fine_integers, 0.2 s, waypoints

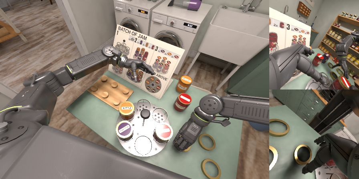R 291 -158 63, 0 0 -100, -94 35 0, 81, tips 12 -11 103, 17 88 105, 4 90 106, -11 90 102, -23 86 87. L 482 87 191, -61 -71 -35, -75 66 -1, 81, tips 12 11 103, 18 -85 105, 3 -89 106, -11 -91 102, -23 -88 86. Base. Camera 123 22 600, 54 17 -82, 30 -95 0
29076,-15767,6330,-17936,25759,31,8060,1249,-1052,10291,1736,8756,10475,370,8957,10553,-1059,8954,10224,-2315,8646,8653,48176,8702,19134,8101,-17924,5746,8060,1240,1069,10317,1751,-8528,10545,316,-8902,10573,-1066,-9051,10181,-2341,-8787,8573,0,0,0

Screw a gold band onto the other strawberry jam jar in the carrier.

28279,-16506,2922,-17936,25763,33,8054,1252,-865,10380,1824,8769,10469,370,8779,10555,-1060,8789,10222,-2407,8664,8642,48202,8752,19132,8094,-17921,5755,8060,1242,1158,10327,1774,-8879,10397,321,-8918,10571,-1060,-9048,10184,-2407,-8818,8579,16,-85,0
